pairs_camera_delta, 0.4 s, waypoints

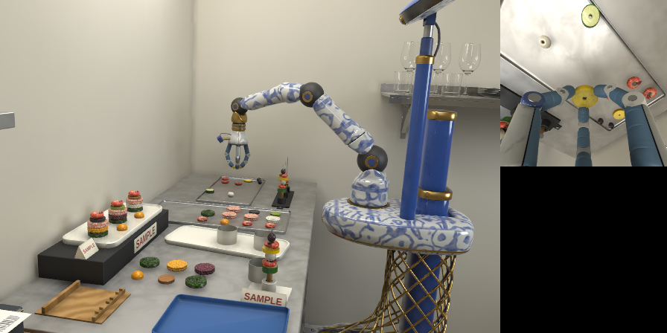R -56 -8 1954, -5 98 20, -5 -20 98, 33, tips 0 -23 147, 22 13 147, -21 12 147. Base. Camera 498, 4 -98 -20

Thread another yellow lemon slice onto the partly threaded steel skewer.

position x=+74 y=-48 z=-45 rotation rx=-0.2 ry=+0.1 rz=-0.5 grip=-15 thumb thumb_x=+0 thumb_y=+5 thumb_z=-2 index index_x=-7 index_y=-3 index_z=-2 middle middle_x=+7 middle_y=-4 middle_z=-3 | base forward=+0 left=+0 turn_left=+0.0
